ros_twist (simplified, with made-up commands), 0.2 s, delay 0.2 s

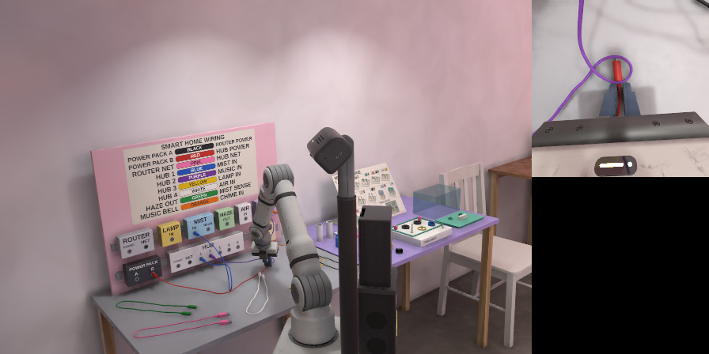R 351 -511 776, 1 -44 -90, -100 -2 0, 9. Base. Camera -231 1455 1691, 27 -93 -25, -96 -26 -6

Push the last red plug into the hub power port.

twist: {linear: {x: 0.000, y: 0.000, z: 0.000}, angular: {x: 0.00, y: 0.00, z: 0.00}}
gripper: {position: 0.004}
cmd_vel: {linear: {x: 0.000, y: 0.000}, angular: {z: 0.00}}
